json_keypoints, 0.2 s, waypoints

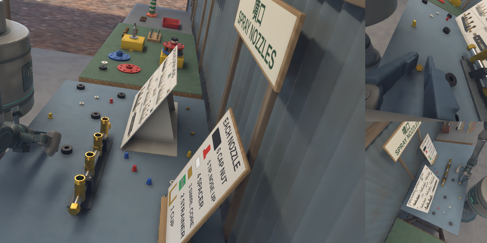R 226 -184 849, 39 76 -52, 92 -38 13, 19. Base. Camera 349 -1113 1460, 29 83 -48, 96 -24 16
{"arm": {"points": [179.0, -275.1, 911.4, 207.7, -176.6, 846.2, 243.5, -191.4, 851.3]}, "base": [0.0, 0.0, 0.000]}

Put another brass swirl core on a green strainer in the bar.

{"arm": {"points": [178.9, -274.9, 903.6, 207.7, -176.5, 838.2, 243.5, -191.4, 843.3]}, "base": [0.1, -1.0, 0.000]}
